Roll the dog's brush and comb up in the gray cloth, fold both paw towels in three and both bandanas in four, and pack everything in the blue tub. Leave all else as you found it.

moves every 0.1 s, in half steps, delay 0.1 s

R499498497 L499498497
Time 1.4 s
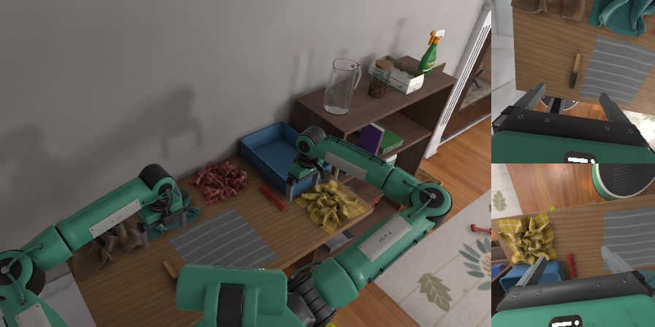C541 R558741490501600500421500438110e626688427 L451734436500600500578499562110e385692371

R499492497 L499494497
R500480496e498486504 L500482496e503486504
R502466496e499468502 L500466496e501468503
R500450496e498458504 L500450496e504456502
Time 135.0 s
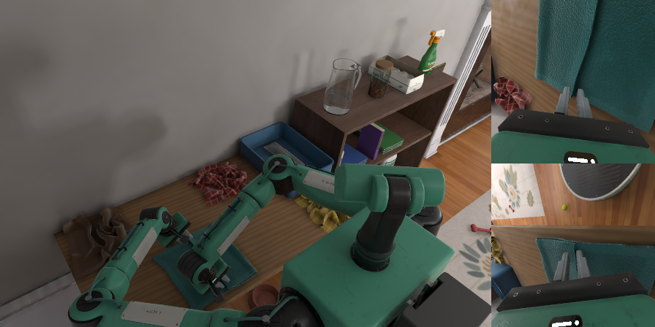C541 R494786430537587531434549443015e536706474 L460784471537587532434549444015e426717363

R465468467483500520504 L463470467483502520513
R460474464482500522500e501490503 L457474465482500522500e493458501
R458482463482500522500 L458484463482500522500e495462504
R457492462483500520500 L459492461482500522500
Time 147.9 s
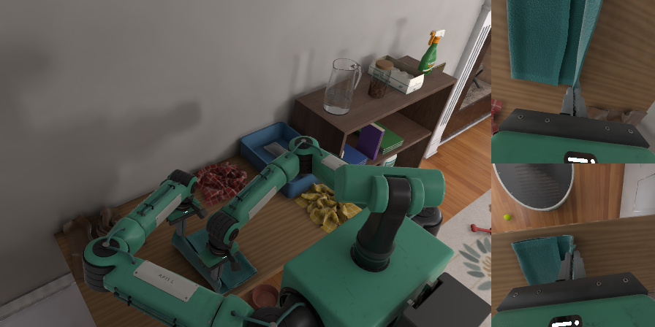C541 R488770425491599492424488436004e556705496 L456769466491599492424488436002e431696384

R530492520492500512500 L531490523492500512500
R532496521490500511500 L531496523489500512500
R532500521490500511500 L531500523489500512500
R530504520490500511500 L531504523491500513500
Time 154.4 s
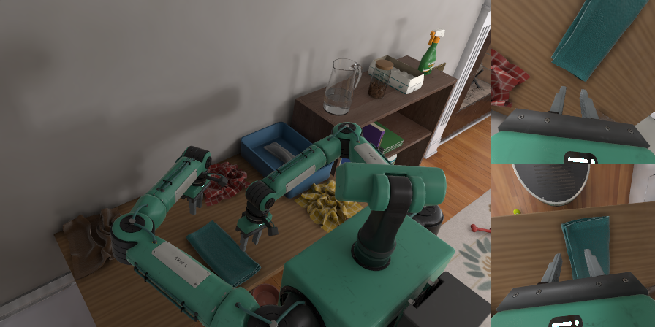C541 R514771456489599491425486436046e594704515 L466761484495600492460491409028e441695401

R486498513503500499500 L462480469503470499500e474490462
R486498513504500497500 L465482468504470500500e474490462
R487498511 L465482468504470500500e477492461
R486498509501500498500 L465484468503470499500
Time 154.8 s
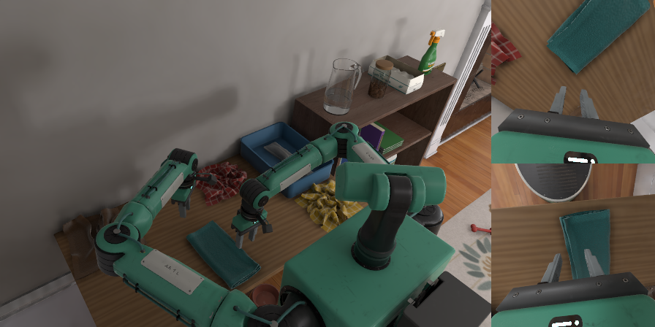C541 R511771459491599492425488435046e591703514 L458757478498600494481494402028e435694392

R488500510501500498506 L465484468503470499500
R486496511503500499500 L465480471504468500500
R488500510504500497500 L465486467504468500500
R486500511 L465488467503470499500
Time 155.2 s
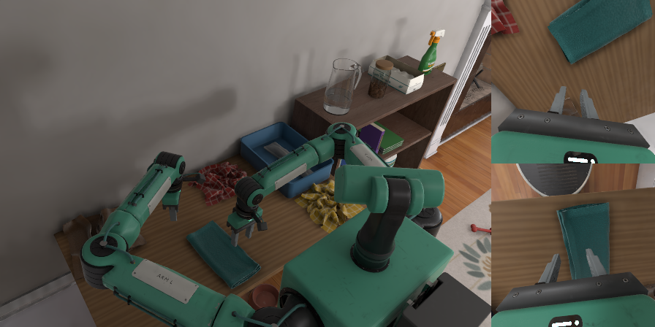C541 R508771461492599493424489435052e589703514 L451755472499600497501497400028e431692383

R486498511501500498500 L467490467503470499500
R486498511501500498500e487496495 L470492467502470501500e486496466
R487498511e485492494 L472492467502470501500e487494464
R490498506503500499500 L478494473503478499500e490498475
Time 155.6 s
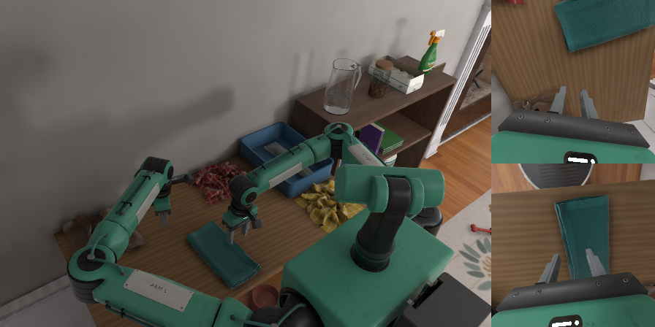C541 R504771464494600494424492435052e587703513 L443752464499600499526499403028e427692374

R495500504 L487498482503486499500e494502481
hold
R502498501 L501498498499498502500
hold
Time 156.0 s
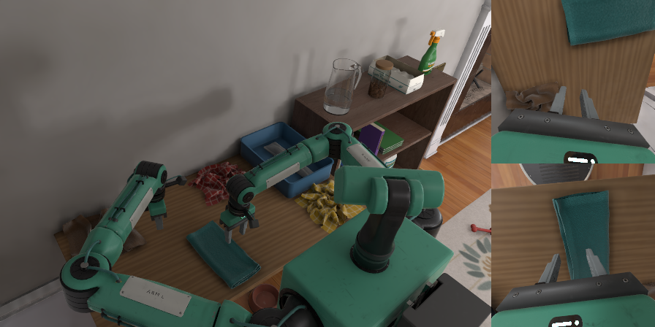C541 R503771465495600495424493435052e585702512 L440752461500600500535500406028e425691369

hold
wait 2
L503498499
L504498500
hold
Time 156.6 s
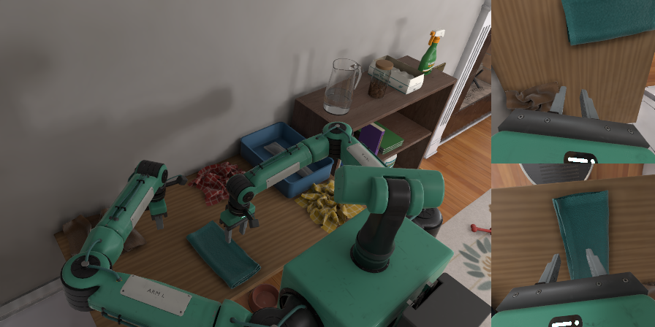C541 R503771465494600495424493435052e585702512 L440752461499600500535500406028e425691370

hold
R503498499
hold
R501504503
R496514507499500502500
R493528510496502503500
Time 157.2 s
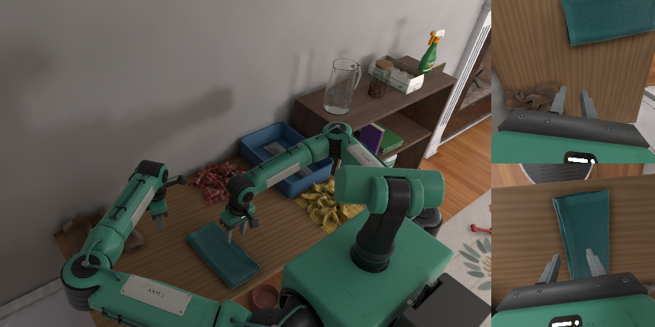C541 R502772465494600495424493435052e585702512 L441752461499600500535500406028e425691370

R491540513495502504500
R492544512495502504500
R495540506
R499534502499500502500
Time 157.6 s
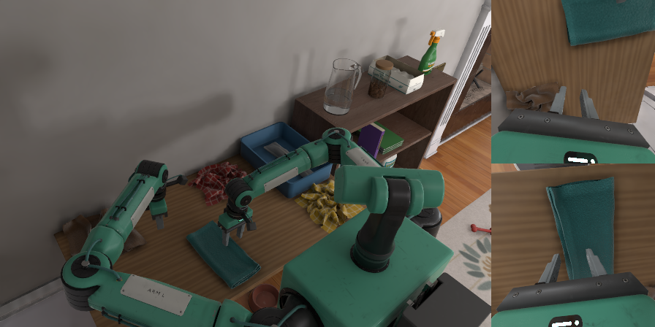C541 R500780468492599492424489436052e586708512 L440752462499600500535500406028e425691370

R500530500e499514497
R502524501
R501514498
R501506498
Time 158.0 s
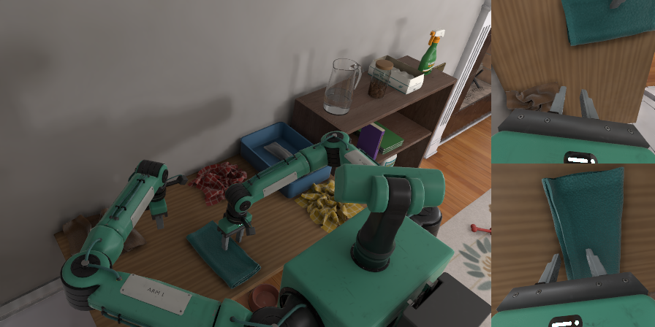C541 R500786468492599492424488436052e586711512 L441752461499600500535500406028e425690370

R503500499
hold
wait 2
R501500498
R501502498
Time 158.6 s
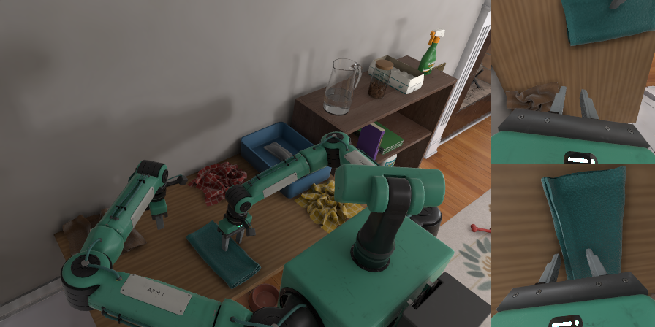C541 R500787468491599492424488436052e586711512 L441752461499600500535500406028e425691370

R501504498
R501504498
R503504499
R503506499
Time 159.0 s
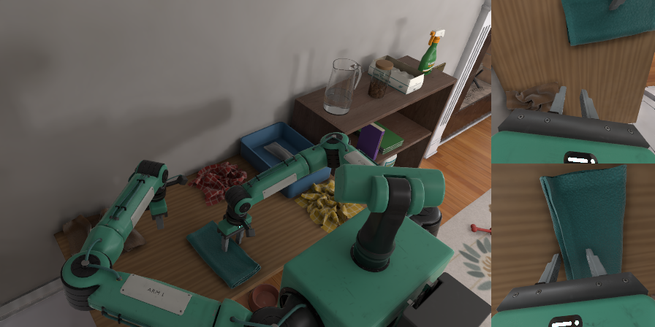C541 R500788468491599492424488436052e586712511 L440752461499600500535500406028e425691370

R501506498
R501504498
R501504498499500502496
R499504497
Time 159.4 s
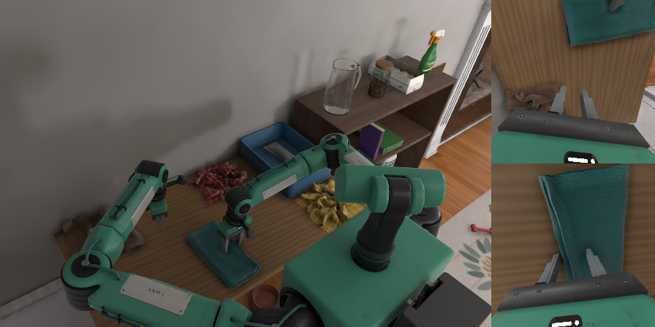C541 R500789467491599492424488436052e586713511 L441752461499600500535500406028e425691370

R499502497500500500495
R498502495
R498502495501500498494
R497502496
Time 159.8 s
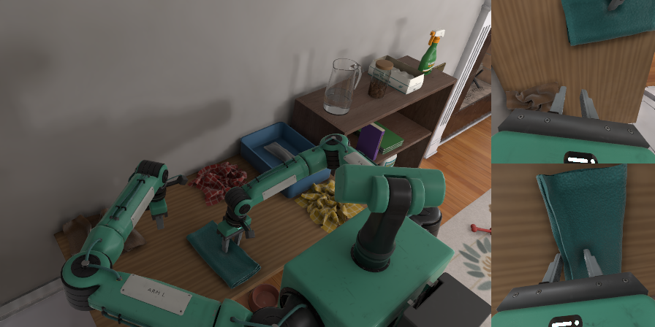C541 R499789467491599492424487436043e585713511 L441752461499600500535500406028e425691370

R497504496500500500496
R497504496
R497502496502502501495
R497502496
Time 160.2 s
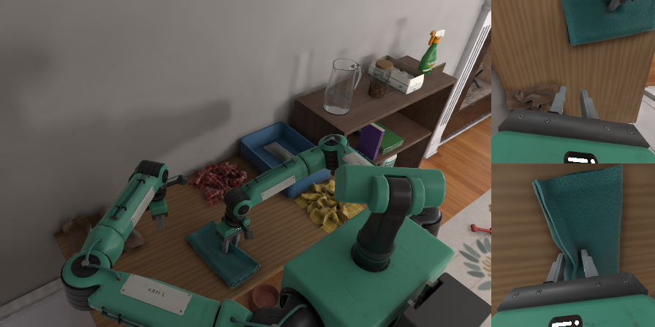C541 R498789466491599491424487436033e584713511 L441752461499600500535500406028e425691370

R497504496501500498496
R498504495
R498504495500500500494
R498502495
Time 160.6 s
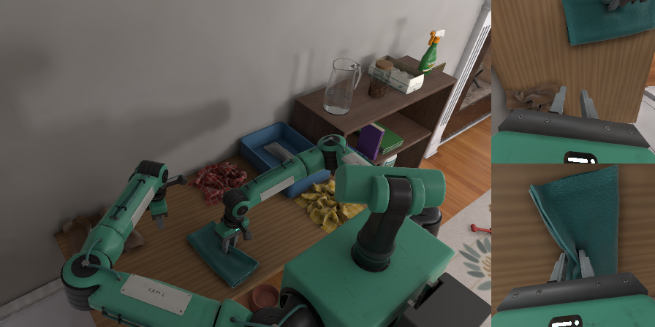C541 R498789466491599492424488436025e583713510 L441752461499600500535500406028e425691370

R498502495501500498495
R496504494
R496504495500500500494
R497504496
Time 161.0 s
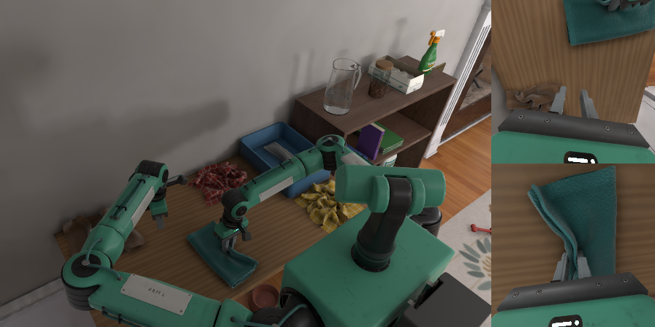C541 R497789465491599492424488436017e582713510 L441752461499600500535500406028e425691370

R498504495500500500493
R498504495500500500493
R500506496
R498504495
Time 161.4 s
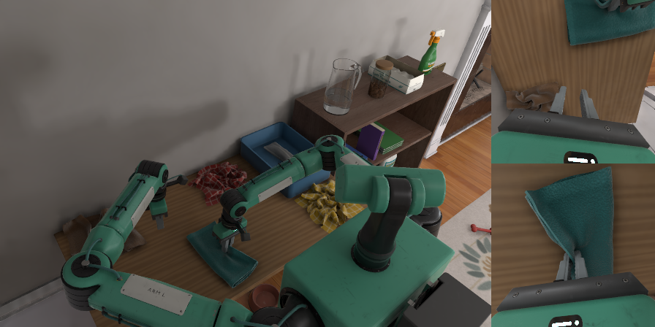C541 R496788464490599492424488436009e581713510 L441752461499600500535500406028e425691370

hold
R500504496
hold
R502502496
hold
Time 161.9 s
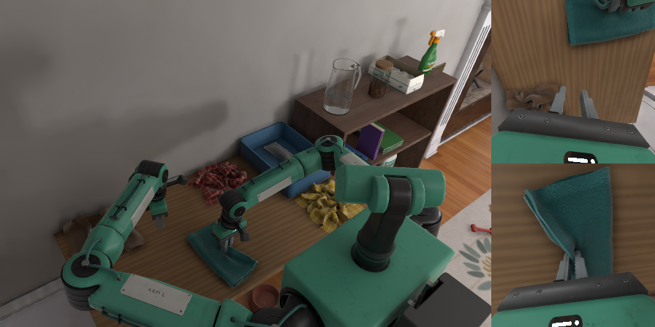C541 R495788464491599492424488436009e581713509 L441752461499600500535500406028e425691370

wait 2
R501496498
R500494496501500498500
R498488495502500496500
R498480495502502496500
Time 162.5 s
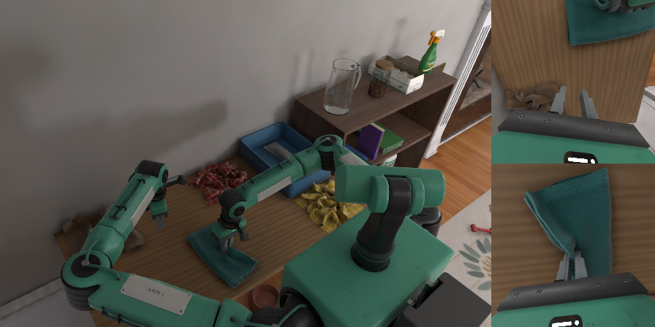C541 R495787464492599493424489436008e580713509 L441752461499600500535500406028e425691370

R498472495502502496500
R498470495502500496500
R497468496504500497500
R497466496504500497500
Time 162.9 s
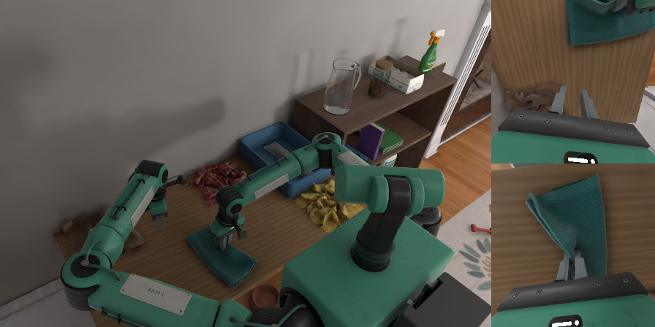C541 R494782463494600494423492436008e578710509 L440752461499600500535500406028e425691370

R496464495503500495500
R495460497503500495500
R495458497505500496500
R496456500505500496500e483472494
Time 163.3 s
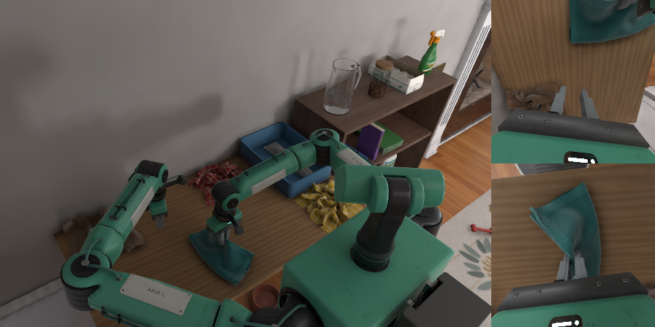C541 R493774462497600497423496436008e575706508 L440752461499600500535500406028e425691370

R497456501505500496500e483470494
R498456504505500496500e487470495
R503458508e497474501
R505454516
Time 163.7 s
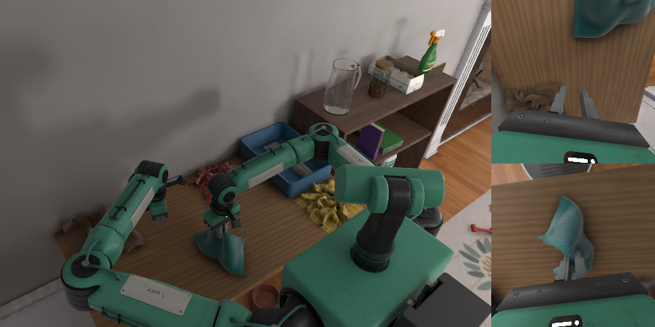C541 R492766463500600500423500436008e572699507 L440753461499600500535500406028e425691370

R512454524
R520456531
R524456537
R525458540500502500500
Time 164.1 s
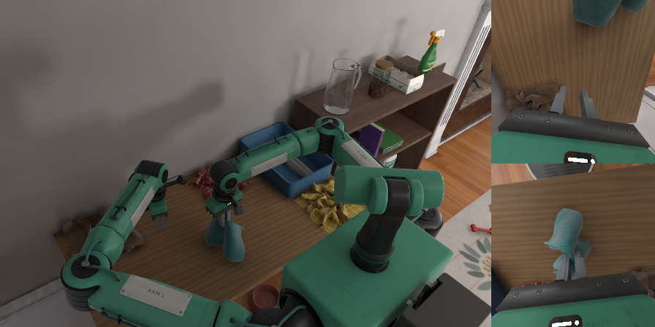C541 R494756468500600500423500436008e576694509 L440752461499600500535500406028e425691370

R519468532
R514478521
R508490511
R504496502
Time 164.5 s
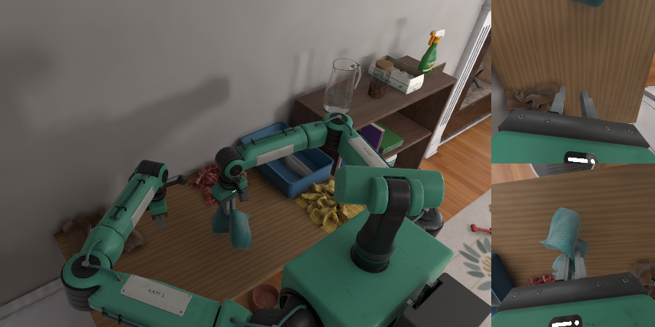C541 R497750474500600500422500437008e582691511 L441752461499600500535500406028e425691370

hold
hold
hold
hold
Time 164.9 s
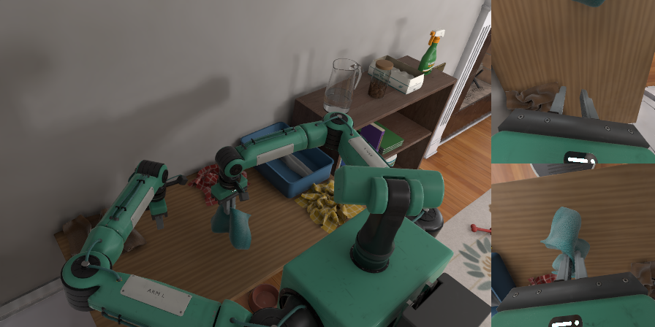C541 R497750475500600500422500437008e582691511 L440752461499600500535500406028e425691370

hold
hold
hold
hold
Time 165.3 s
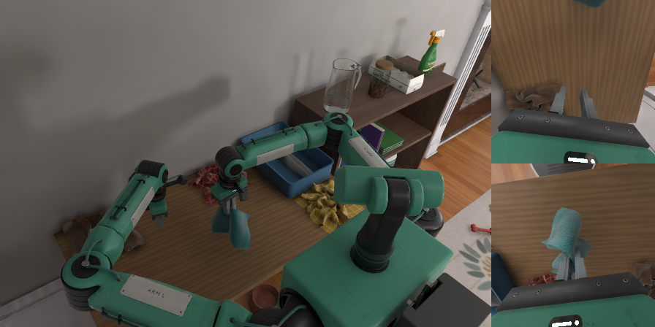C541 R497750475500600500422500437008e582691511 L440752461499600500535500406028e425691370

hold
hold
hold
hold
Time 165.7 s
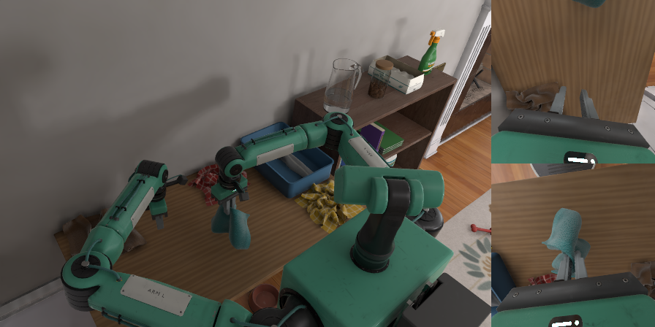C541 R497750475500600500422500437008e582691511 L440752461499600500535500406028e425691370

hold
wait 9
R503492513
R501486530
R501480550e515488506
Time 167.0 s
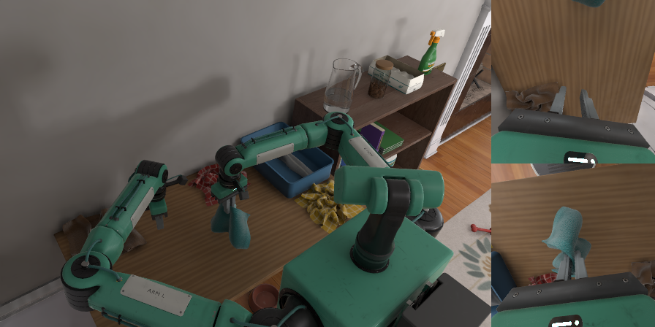C541 R497750476500600500423500437008e582691511 L440752461499600500535500406028e425691370

R501476564
R504472572
R505476570
R505474570502502501500
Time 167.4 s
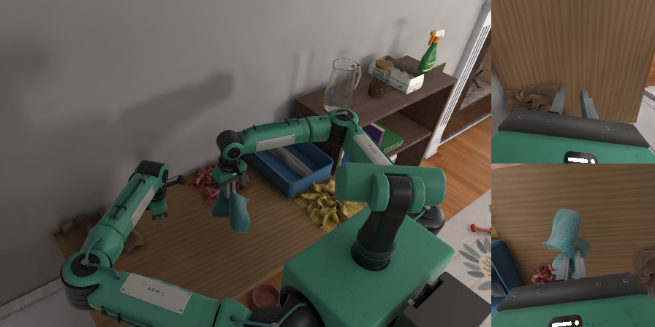C541 R497745490500600499423500437008e586689513 L441752461499600500535500406028e425690370

R508478567
R512480565
R512484565
R514486564e508490502
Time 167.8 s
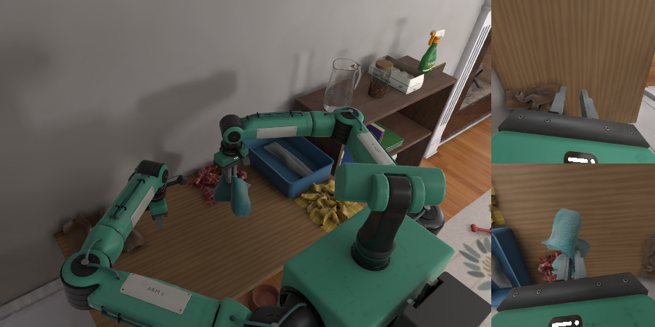C541 R498741504500600500422500437008e590688514 L441752461499600500535500406028e425690370

R516490560
R519494559
R522498558501502498500
R524498562
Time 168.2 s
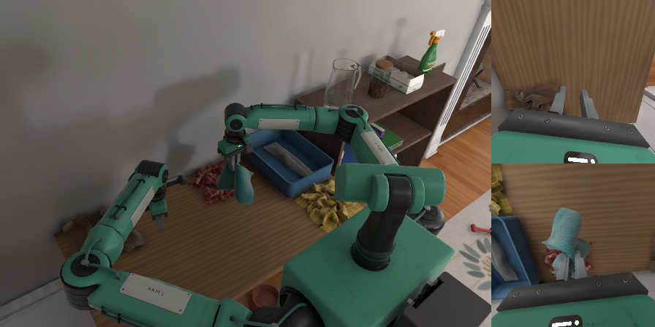C541 R501740518500600500422500438008e593686515 L441752461499600500535500406028e425690370

R524498562
R527500561502502501500
R530500560
R531500558
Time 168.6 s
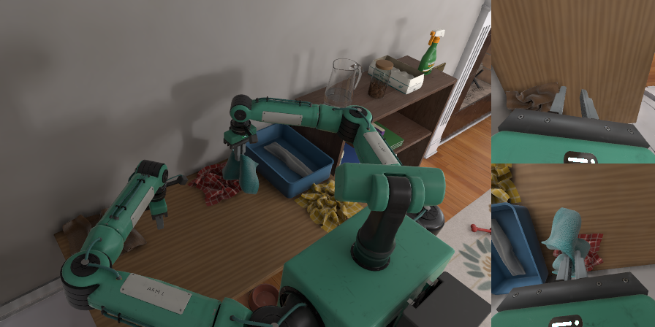C541 R506740531500600500421500439008e597687516 L441752462499600500535500406028e425690370

R529500553500502500500e511500501
R530502547e511498501
R531500541
R532502534
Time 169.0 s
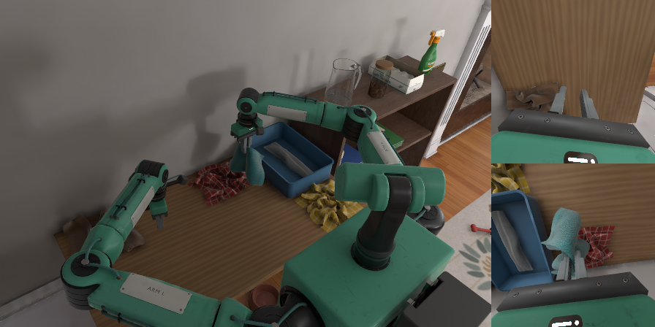C541 R512741542500600500421500439008e601688516 L441752462499600500535500406028e425690370

R530504529499502502500
R528508524
R527510521498500504500
R527512518498500504500
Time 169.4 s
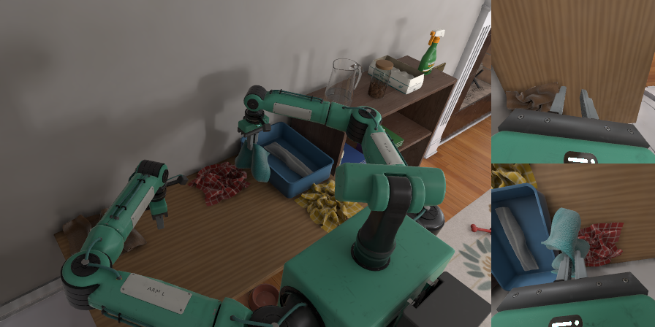C541 R518742549499600499420499440008e605689517 L441752462499600500535500406028e425690370

R525514517498500504500
R521518515498500504500
R521518515498500504500
R520516515498500504500
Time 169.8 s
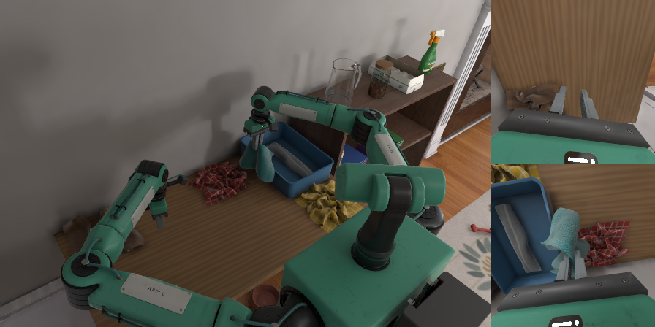C541 R522746553496600497420495440008e610692518 L441752462499600500535500406028e425690370

R520516513497500505500
R520516513495500504500
R519516512495500504500
R519514512497500505500e508508502
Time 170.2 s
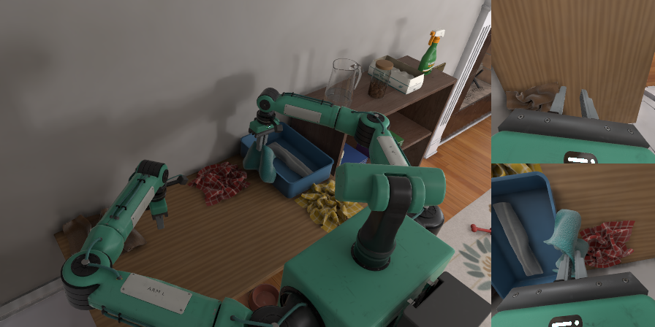C541 R526750556493600494421491440008e614695518 L441752462499600500535500406028e425690370

R520516510497502505500e508508502
R518516509497502505500e506510501
R516516508495500506500
R515514510495500506500
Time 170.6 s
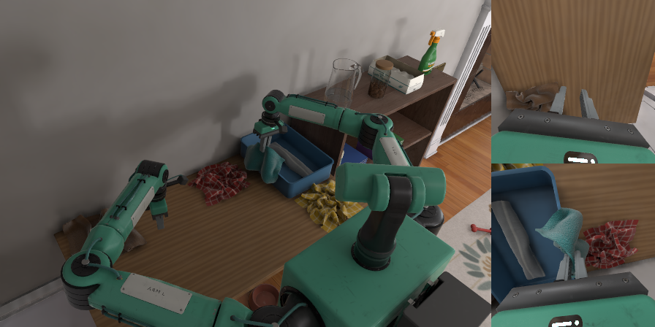C541 R530754559489599492421487440008e617696518 L441752462499600500535500406028e425690370

R515516510497500505500
R512516506497500505500
R512514506
R514514507498500504500
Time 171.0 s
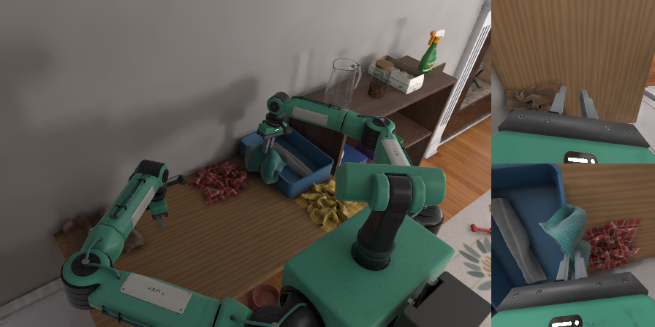C541 R532757561486598489421482441008e620699518 L441752462499600500535500406028e425690370

R514514507497500505500
R512516506495500504500
R511516505496500503500
R511516505498500504500
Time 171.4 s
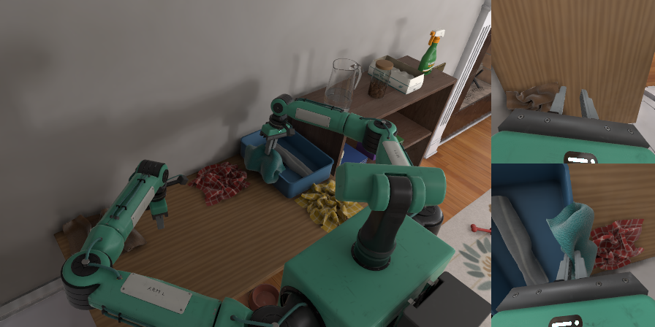C541 R535761563483598487422479441008e622701518 L441752462499600500535500406028e425690370

R511514505498500504500
R507510504498500504500
R504506500
hold
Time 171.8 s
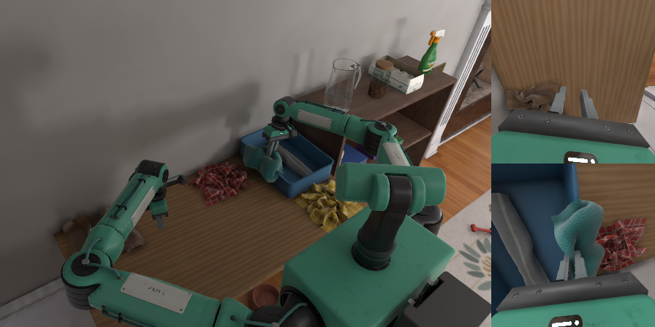C541 R537764565481597485422476442008e623703518 L441752462499600500535500406028e425690370

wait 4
R499496497
hold
hold
hold
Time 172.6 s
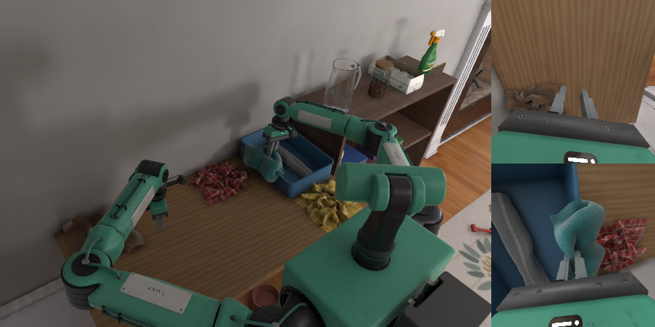C541 R537764565481597485422476442008e623704518 L441752462499600500535500406028e425690370

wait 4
R501502498
R503504499
R506508501
R507512504499500502500
R509514505
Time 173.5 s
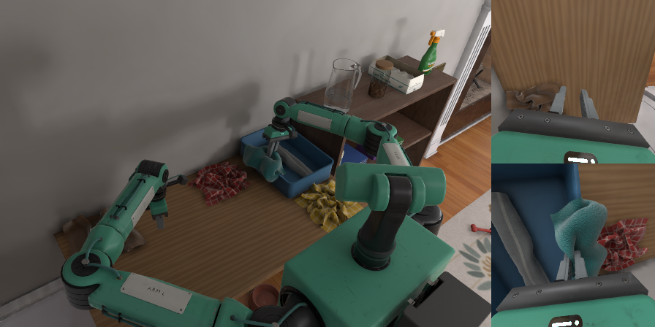C541 R538766565481597485422476442008e623704518 L441752462499600500535500406028e425690370

R509514505
R509514505
R508512502499500502500
R508512502
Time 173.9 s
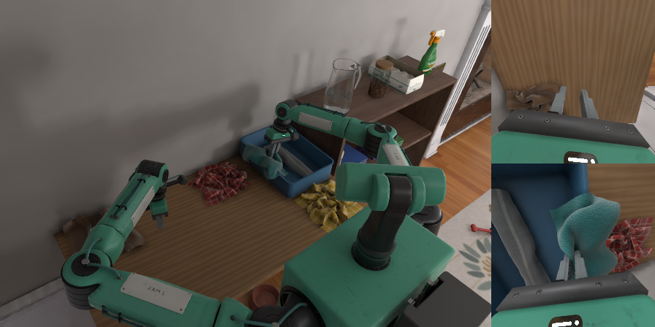C541 R539769567480597485423475442008e623706518 L441752462499600500535500406028e425690370

R509512505
R509514505
R507512504
R508512502
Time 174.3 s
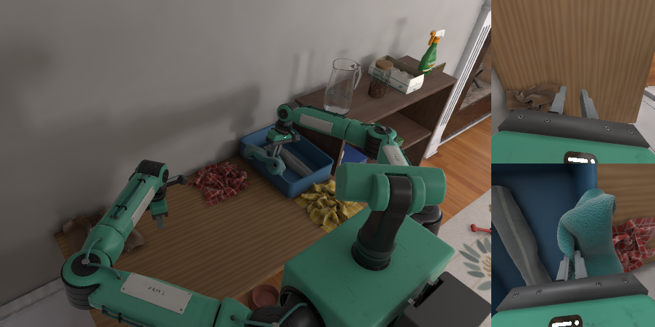C541 R541772568480597484423474442008e624708518 L441752462499600500535500406028e425690370

R508512502499500502500
R509512505e487500503
R509512505e491502500
R509510505500500500500
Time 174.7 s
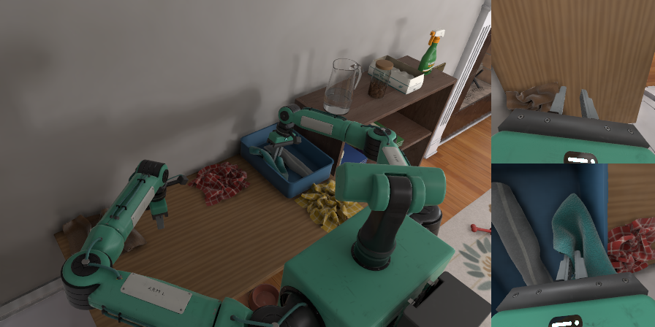C541 R543776569479596484423474442008e624708517 L441752462499600500535500406028e425690370

R510512503
R509512505
R509512505
R510512503
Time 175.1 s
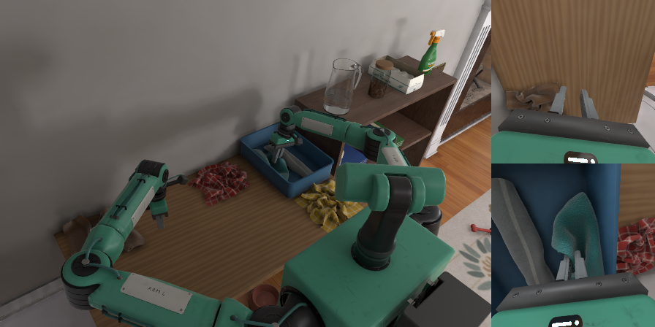C541 R544778570479596484423474442008e624710517 L441752462499600500535500406028e425690370

R510510503
R511510505
R511510505
R511510505
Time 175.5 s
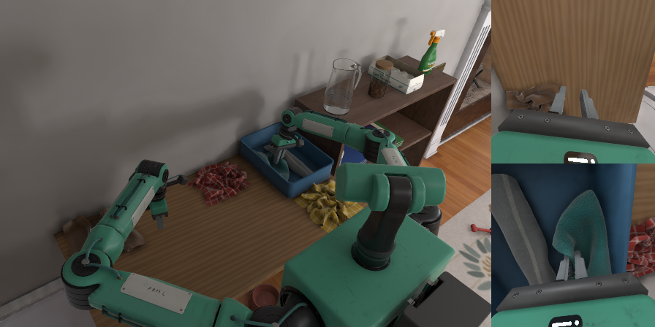C541 R546781572480596484423474442008e624711517 L441752462499600500535500406028e425690370

R511508505
R507506504
R506504501
hold
